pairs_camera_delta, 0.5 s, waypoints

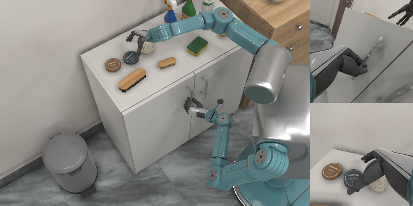R -103 -262 1779, -45 63 64, -39 -78 49, 96, tips 15 -11 123, 21 105 125, 4 105 125. L 177 -15 1889, -24 -60 76, 96 -25 11, 0, tips 16 -39 125, 21 -53 126, 4 -53 125. Camera 2255, -4 -52 -85

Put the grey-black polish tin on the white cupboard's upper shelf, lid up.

R: position x=-8 y=+30 z=+36 rotation rx=+0.0 ry=-0.1 rz=-0.5 thumb thumb_x=+0 thumb_y=+3 thumb_z=+1 index index_x=+0 index_y=-4 index_z=+1 middle middle_x=+0 middle_y=-3 middle_z=+0 | L: position x=+11 y=+18 z=-11 rotation rx=+0.0 ry=+1.8 rz=+2.5 thumb thumb_x=+6 thumb_y=-41 thumb_z=-26 index index_x=-3 index_y=+31 index_z=-18 middle middle_x=+1 middle_y=+14 middle_z=-8
